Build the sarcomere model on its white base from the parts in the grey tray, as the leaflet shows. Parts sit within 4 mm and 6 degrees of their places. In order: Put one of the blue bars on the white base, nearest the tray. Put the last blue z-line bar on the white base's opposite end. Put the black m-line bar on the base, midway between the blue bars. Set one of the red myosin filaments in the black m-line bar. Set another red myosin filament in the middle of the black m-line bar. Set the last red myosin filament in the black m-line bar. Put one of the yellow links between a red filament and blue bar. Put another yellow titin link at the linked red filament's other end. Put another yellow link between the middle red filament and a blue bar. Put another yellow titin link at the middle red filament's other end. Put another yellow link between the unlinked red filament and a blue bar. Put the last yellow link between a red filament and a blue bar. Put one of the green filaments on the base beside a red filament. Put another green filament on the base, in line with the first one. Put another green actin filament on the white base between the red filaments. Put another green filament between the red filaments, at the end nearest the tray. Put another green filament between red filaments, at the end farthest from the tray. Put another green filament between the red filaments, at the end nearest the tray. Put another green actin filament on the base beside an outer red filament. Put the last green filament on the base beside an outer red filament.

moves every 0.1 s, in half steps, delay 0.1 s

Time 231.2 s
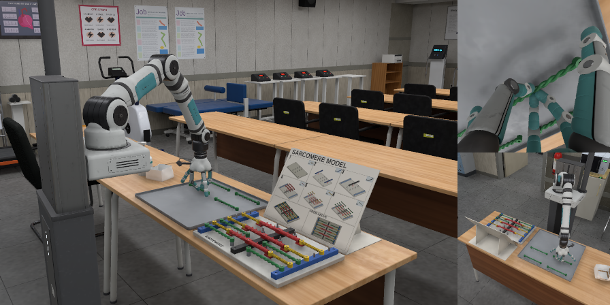C514 R465663743497600504581500559005t500489645i603466637m506509645r494509645l396466636e437522682

R524436454i494502504l506502504
R537446428i494503504l507502504
R546466411i493503504l507502504
R549486403l506502504
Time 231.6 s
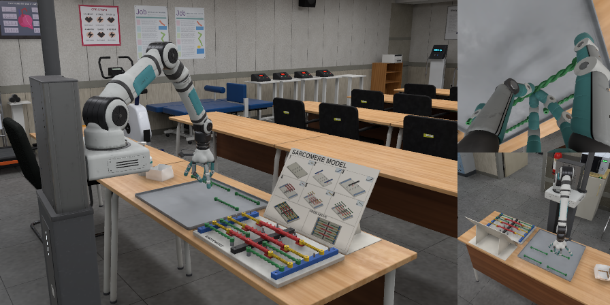C514 R470651734497600505581499559005t500489645i597468641m506509645r494509645l403468641e438510674

R551496401i496501502l506502503
R551498401i496501501
R551498401i497501501l501501500
R551500401l501500500
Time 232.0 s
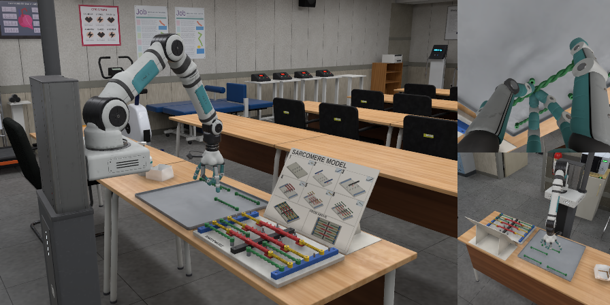C514 R481649714497600505581500559005t500489645i591471644m506509645r494509645l411471645e445504664

R551498401
R551498401
R551498401
R551498403
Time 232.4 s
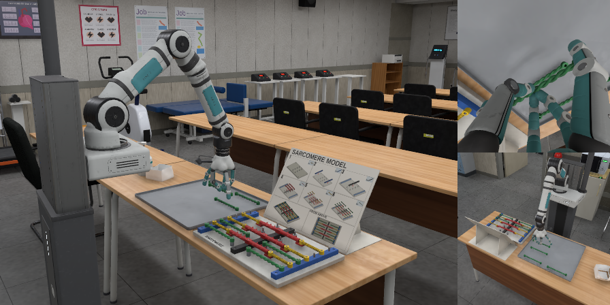C514 R493649693497600505581500559005t500489645i589471645m506509645r494509645l411471645e452501654

R549498401
R551498401
R551500401
R551500403498500500500
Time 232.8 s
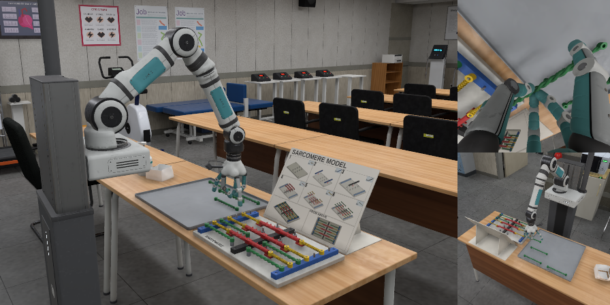C514 R504649673497600505581499559005t500489645i589471645m506509645r494509645l412471645e459500643

R551498403
R551498401
R551498401
R551498401
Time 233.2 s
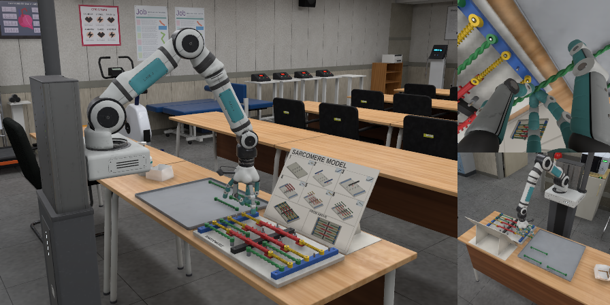C514 R515650652497600505581500559005t500489645i589471645m506509645r494509645l412471645e465501631

R551498403m486478480r514476479
R549500403
R549500403
R551498403
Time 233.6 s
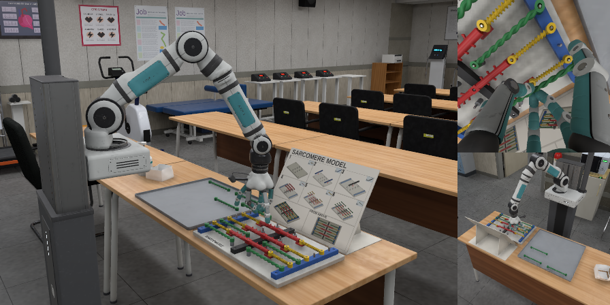C514 R527650631497600505581500559005t500489645i589471645m506509645r494509645l412471645e470504620

R551498403
R551498403
R549500403
R549498403
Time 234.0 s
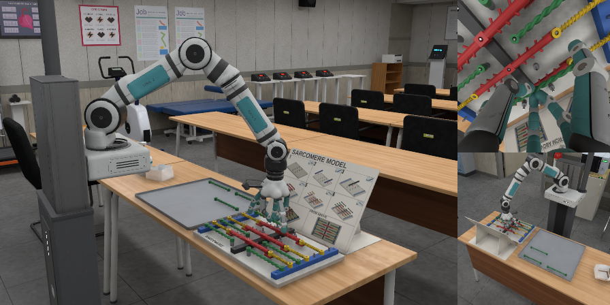C514 R538650611497600505581500559005t500489645i589471645m506509645r494509645l412471645e474509608

R549498405
R547502407
R542508418
R536512432
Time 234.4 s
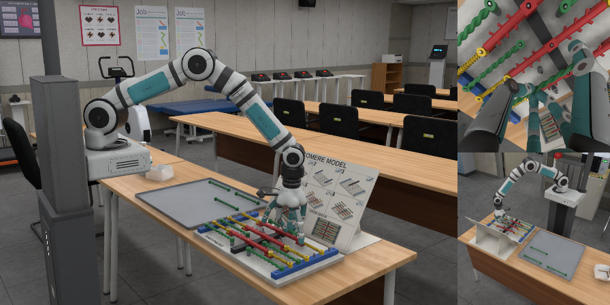C514 R549650590497600504581500559005t500489645i589471645m506509645r494509645l412471645e478517598

R524518454
R511520473
R503512490
R500502498
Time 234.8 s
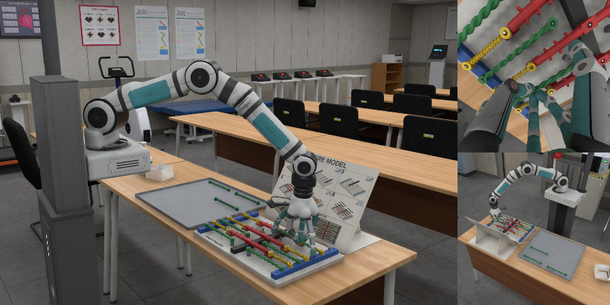C514 R555654579496600504581500559005t500489645i589471645m506509645r494509645l412471645e481526592

R498498500
hold
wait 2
R496498502
hold
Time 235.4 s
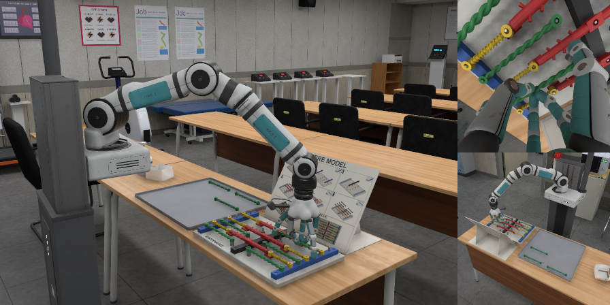C514 R556655579497600504581500559005t500489645i589471645m506509645r494509645l412471645e481526592

hold
Rm487478481r514475478
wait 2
Ri514495491l485496491
Ri517494490l484495490
Ri517494489l484495490
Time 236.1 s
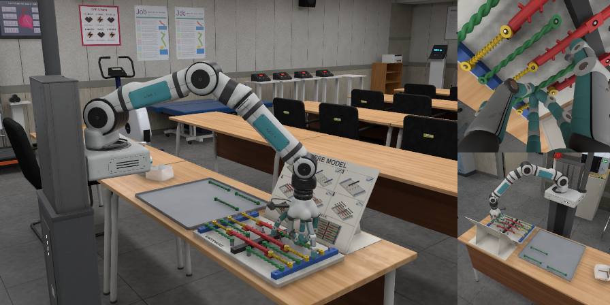C514 R555655579497600504581500559005t500489645i595469642m506509645r494509645l406469642e481526592

Ri513496490l486496489
hold
hold
hold
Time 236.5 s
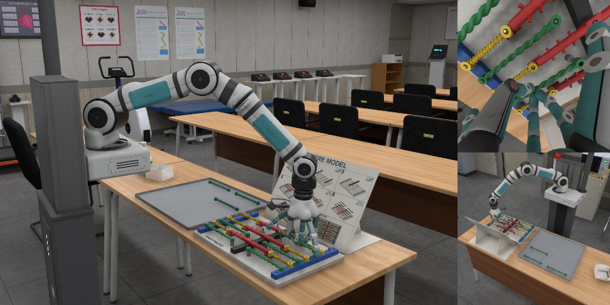C514 R555655579497600504581500559005t500489645i610464631m506509645r494509645l390465630e481526592

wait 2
R496500502500498500500
R496502502500498498500
R496508502500498498500
R498512502
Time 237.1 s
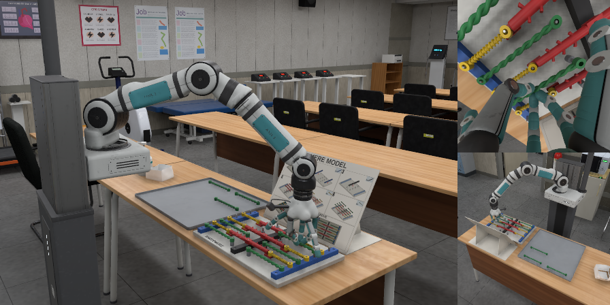C514 R555655579497600504580500559005t500489645i611464630m506509645r494509645l389464629e481526592

R498516502
R498516500
R498510500
hold
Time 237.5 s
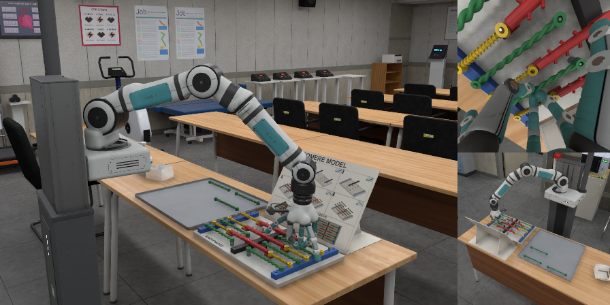C514 R555659579497600504580500560005t500489645i611464630m506509645r494509645l389464629e482529592

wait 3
Rt500515490m493488492r508486491
Rt500501500m500499500r500499500
Rt500499500m501500500r499500500
Rm501501500r499501500
Rt500500499
Rt500500499m500501499r500501499
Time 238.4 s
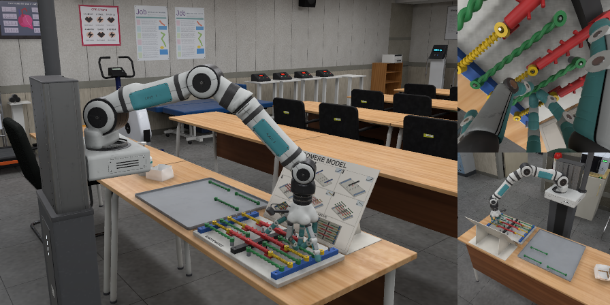C514 R555659580498600504580500560009t500486646i611464630m507510645r493510646l389464629e482529592

Rt500498499m501502499r499502499
hold
hold
Rt500499501m501501501r498502501
Rt500498501i501500500m502502501r498502501
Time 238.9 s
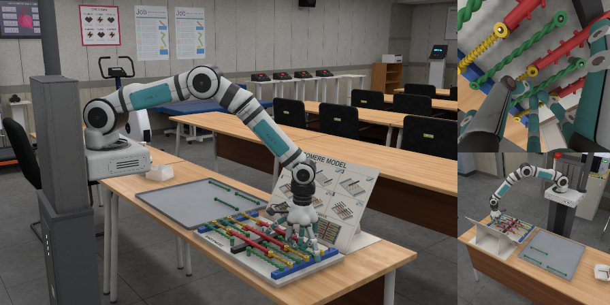C514 R555659580497600504580500560015t500484645i611464630m509513645r491513645l389464629e482529592

Rt500498502m502502502r498502502l500500501
Rt500498501m502502501r498502501
Rl500500501
Rl500499500
R498488500
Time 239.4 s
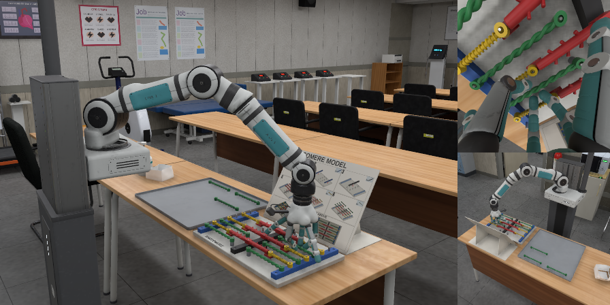C514 R555659580497600504580500560020t500482646i612464629m510515646r489514646l388464630e482529592

R498472502
R490460517
R476458544
R464466570
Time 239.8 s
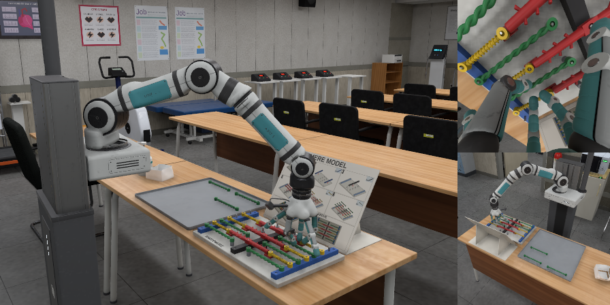C514 R554654582498600504580499560020t500482646i612464630m511515646r489515647l388463629e481525593

R456478591498500498500
R451490599
R447496601
R447498601498500500500
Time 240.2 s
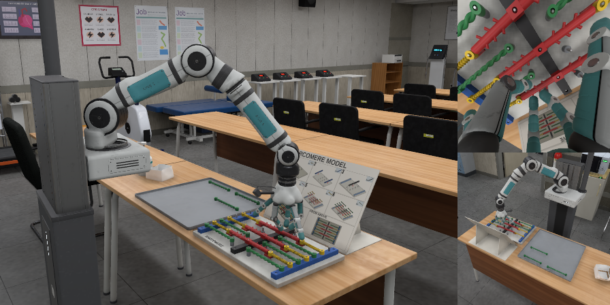C514 R545650601499600503580499560020t500482646i612464630m511515646r489515647l388463629e477514603

R449498601
R450498603498500498500
R449498601
R449496601
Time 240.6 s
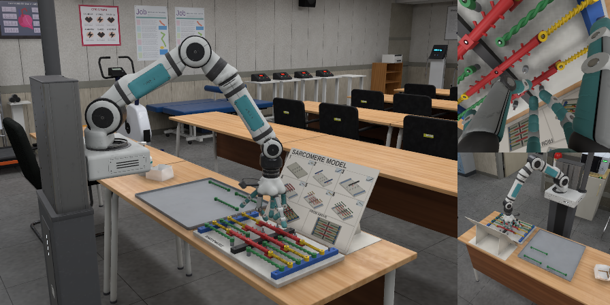C514 R534650623500600501580500560020t500482646i612464630m511515646r489515647l388463629e473507615

R449498601500500500500
R451498601498500498500
R449500601
R449498601
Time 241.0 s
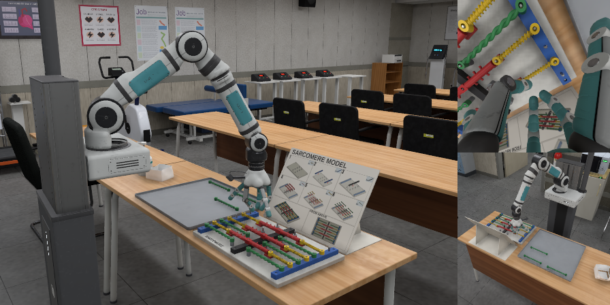C514 R523650644501600499580500560020t500482646i612464630m511515646r489515647l388463629e468503627

R449498599500500500500
R451498599
R451498599500500498500
R451498599498500498500
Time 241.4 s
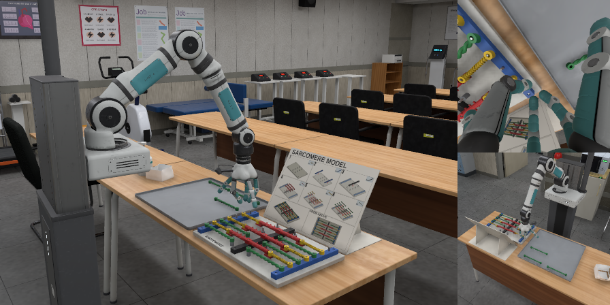C514 R512650666501600498580500559020t500482646i612464630m511515646r489515647l388463629e463502640

R449498599
R449502601500500500500
R451504599
R454514591500500498500
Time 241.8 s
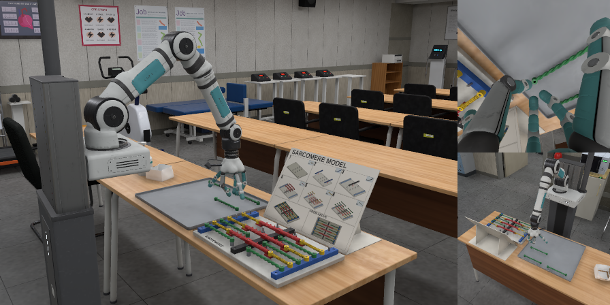C514 R501651688502600497580500559020t500482646i612464630m511515646r489515647l388463629e456503652

R461528578
R471540555500500500500
R485542530
R495532511
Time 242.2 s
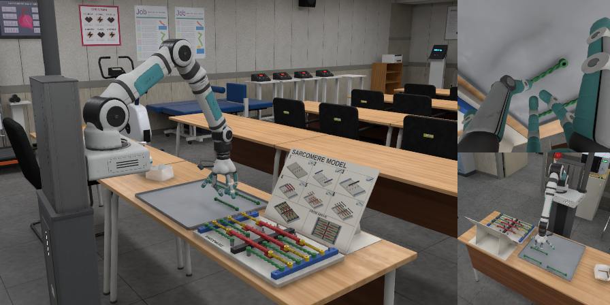C514 R494657703503600496581500559020t500482646i612464630m511515646r489515647l388463629e452509663

R498514502
hold
hold
hold
hold
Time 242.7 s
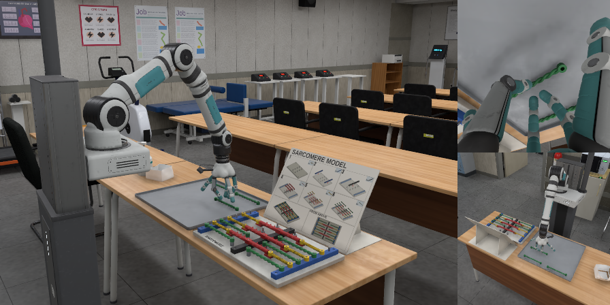C514 R493661704503600496580500559020t500482646i612464630m511515646r489515647l388463629e453513665

hold
R501498494
hold
R502498496
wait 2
R500512498
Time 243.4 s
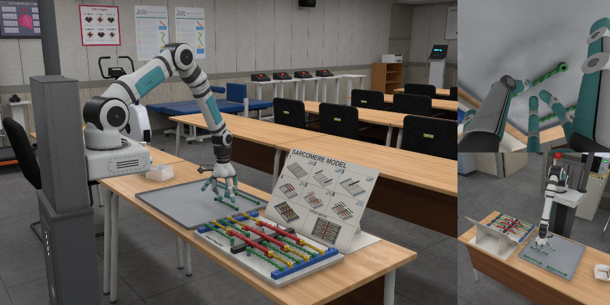C514 R494661703503600496580500559020t500482646i612464630m511515646r489515647l388463629e453513665

R502526498500502500500
R502528498
R500520498
R500508498
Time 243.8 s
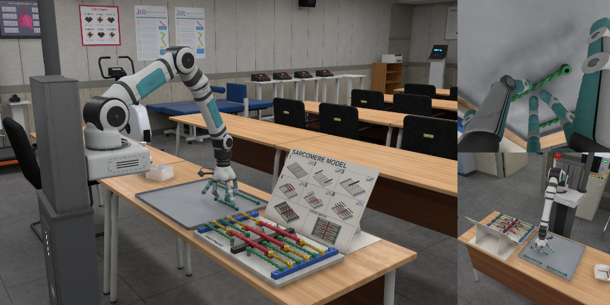C514 R494665703503600496581500559020t500482646i612464630m511515646r489515647l388463629e454516666

R500502498
R500498498
hold
Rt500501500r501499500
Rt500504500m498497500r503496500
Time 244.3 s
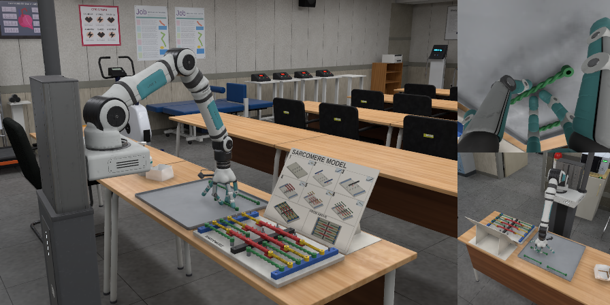C514 R494666703503600496581500559020t500482646i612464630m511515646r489515647l388463629e455517667

hold
Rt500504500r503496500
Rt500504500m498497500r503496500
Rt500504500m498497500
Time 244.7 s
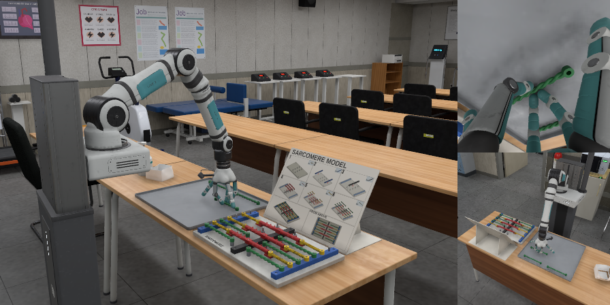C514 R494666703503600496581500559013t500486646i612464630m509512646r492511647l388463629e455517667

Rt500499500m498497500r500500499
Rt500506496m497496497r504494496
Rt500516489i495501505m492489491r510487490l505502504
Rt500524484i494502505m489484487r513482486l506502505
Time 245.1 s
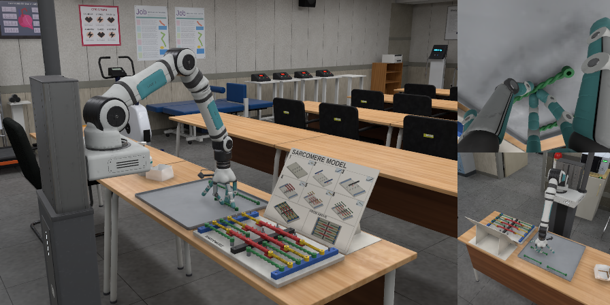C514 R494666703503600496581500559009t500487646i612464630m507510646r493510646l388463630e455517667

Rt500529478i494502505m486480483r516478481l506502505
Rt500530476i494502505m485479481r516477479l506502505
R500496498i494502505r515476479l506502505
R500484498t500528477i494502504l506502504
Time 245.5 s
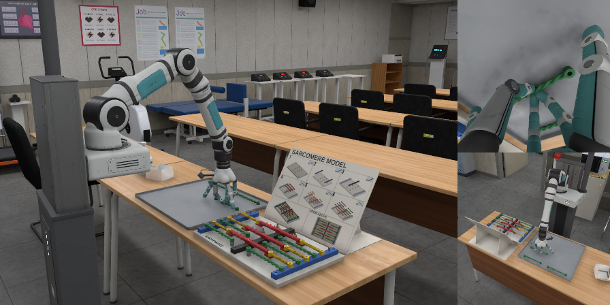C514 R494666703503600496581500559006t500490645i605466636m506509645r495509646l395466636e455517667

R500466496i494502504l506502504
R503446488i494502504l506502504
R506432475i493502504l506502504
R515436444l507503504
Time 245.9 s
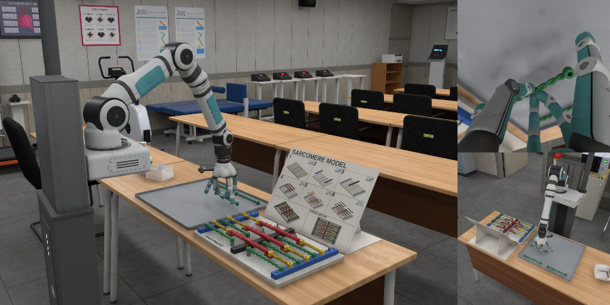C514 R495658702503600496581500559006t500490645i598468641m506510645r495509646l402468640e453512664

R524450415
R530472397i496501502m486478481r514475479l504502502
R532488390i496501502l504501502
R532496390
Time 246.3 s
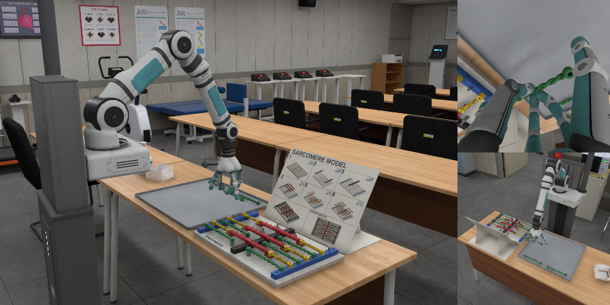C514 R500650684503600496581500559006t500490645i592470644m506509645r494509646l408470644e454502653

R532498390
R532498388
R532500388
R532500390
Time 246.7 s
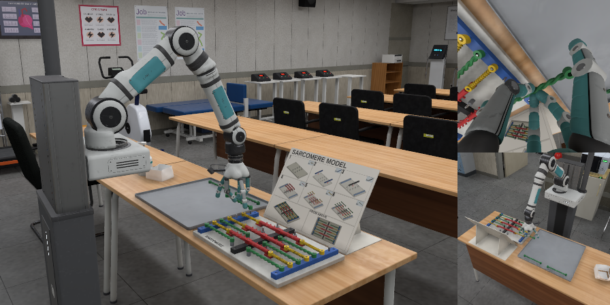C514 R508650661503600497581500559006t500490645i590471645m506509645r494509646l411471645e459499641

R532502392
R529506405
R522512420
R515518444
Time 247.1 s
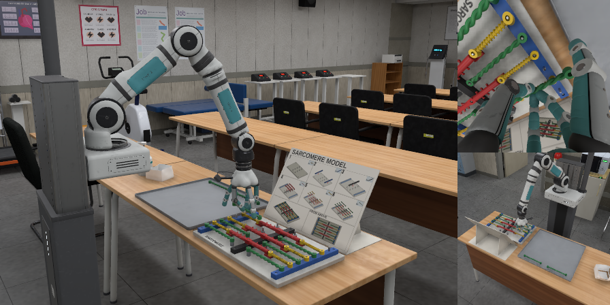C514 R514651640503600497581500559006t500490645i590471645m506509645r494509646l411471645e464499629

R509520467
R503514486
R499504494
Ri499501500r513474479
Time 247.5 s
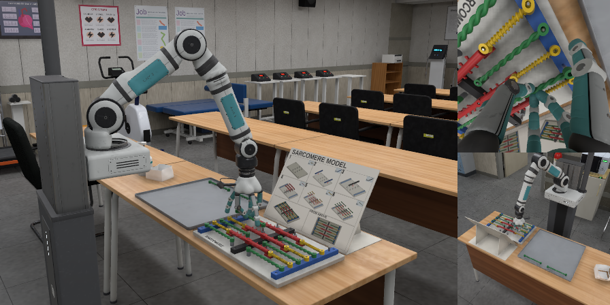C514 R516654633503600496581500559006t500490645i590471645m506509645r494509646l411471645e468502625

hold
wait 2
R498498500
R498500502
hold
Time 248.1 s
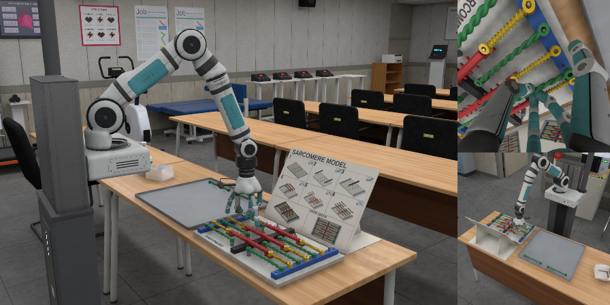C514 R516654633503600496581500559005t500489645i589471645m506509645r494509646l411471645e468502625

hold
R498498498
hold
Rt500528478i514495491m487478481r513474479l487496492
Ri516494490l486495491
Ri516494489l486495491
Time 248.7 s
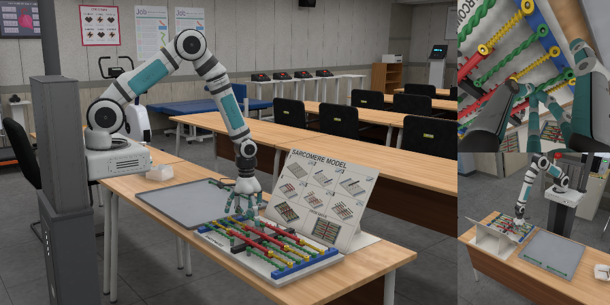C514 R516655634503600496581500559005t500489645i595470642m506509645r494509646l406469642e468502625

Ri514496490l487496490
Rl490497491
hold
hold
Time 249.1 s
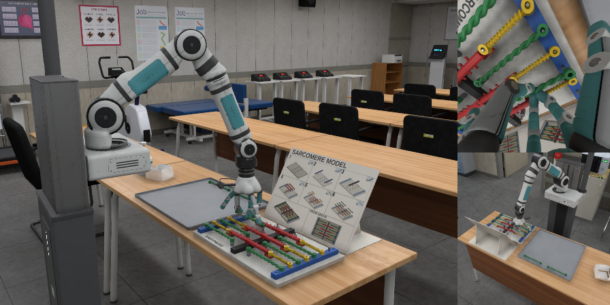C514 R516655634503600496581500559005t500489645i611464631m506509645r494509646l391464631e468502625

hold
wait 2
R498500498498496496500
R496504498495494494500
R496510498
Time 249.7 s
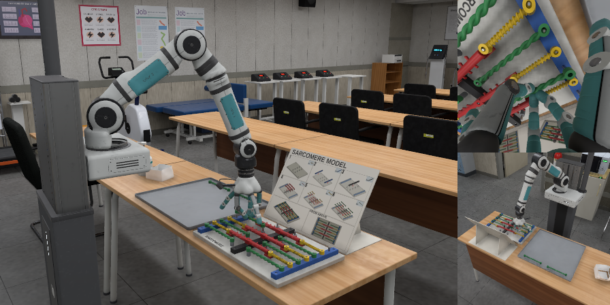C514 R516655633505600495580499560005t500489645i612464630m506509645r494509646l391464631e467502625

R500514498
R500516498
R500516500
R498512500
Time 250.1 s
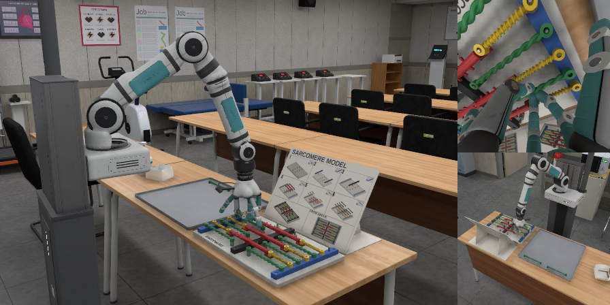C514 R516658633505600494579499561005t500489645i612464630m506509645r494509646l391464631e469504626

R498504498
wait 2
Rt500522484m490483486r511480485l498500499
Rt500508496m496494496r504493496l499500500
Rt500499500m501500500r499500500l501500500
R500500500500498500500m501500500r499500500l502500501
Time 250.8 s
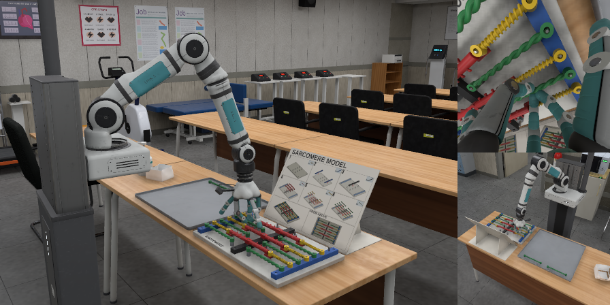C514 R516659633506600494579499561007t500488646i612464630m506510645r494509646l389464630e470505626

Rt500500499m501500499r499500499
R498500498t500500499m500501499r500501499
Rt500498499m501502499r498502499
Rm502502500r498502500
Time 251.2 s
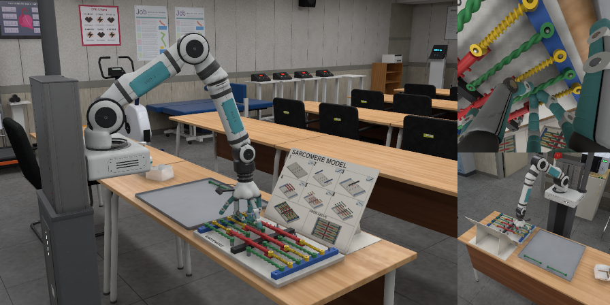C514 R516659633505600494579499561011t500486645i612464630m507511645r493511646l391464631e470505627

Rt500498500m501501500
Rm501501501r499502501l498500499
Rt500498501m501501501r499502501l499500500
Ri501499499
Rt500498501m501501501r499501500l499500500
Rm501501501r499501500
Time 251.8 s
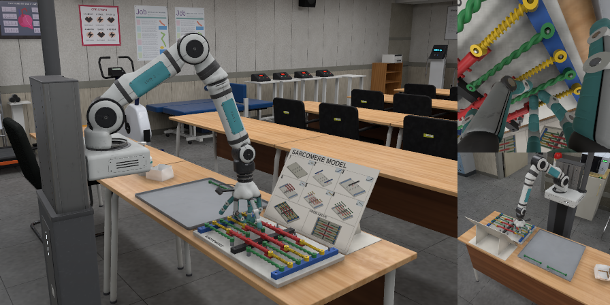C514 R516659633506600494579499561017t500483646i612464629m509513645r490514646l390464631e470505626

Rl498500499
R500496500l498499499
R500482500
R498468504
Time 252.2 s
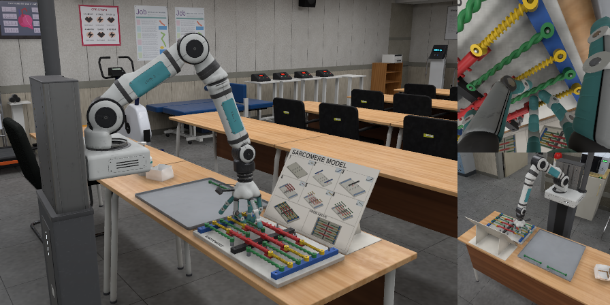C514 R516659634505600494579499561019t500482646i613463629m510514646r490514646l387463629e469505626

R493460527
R487462553
R483472578502500502500
R479484594
